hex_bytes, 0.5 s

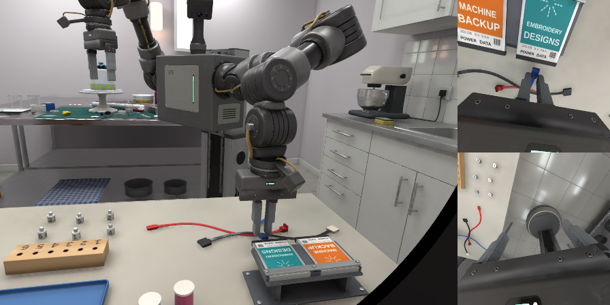R -365 12 841, 0 100 0, -72 0 70, 110. L 79 293 508, 0 100 0, -98 0 -19, 13. Camera 1148, 1 26 97, 100 -4 0

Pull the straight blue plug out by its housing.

7FF7FF8008008007FF00075395B78F8007FE979FFF
